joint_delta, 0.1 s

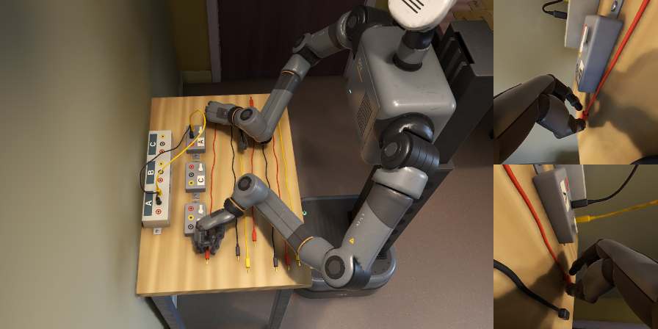R joints 21 38 -60 102 -24 -100 58, 518 -242 23, 5 -71 -70, 97 -14 21, 6, tips 17 30 124, 25 62 125, 6 44 75, -13 40 66. L joints 30 49 -69 103 -15 -91 64, 551 263 24, 14 69 -71, -98 -2 -21, 6, tips 17 -30 124, 25 -62 125, 6 -44 75, -13 -40 67. Torso joints 661. Base. Camera 480 724 1187, -4 -54 -84, -100 6 1

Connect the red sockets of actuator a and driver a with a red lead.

R498496497486497509508499t499500499i500500500m500500499r500500500 L498491497484496504506501t499500500i500500500m500501500r500500500 B500500500
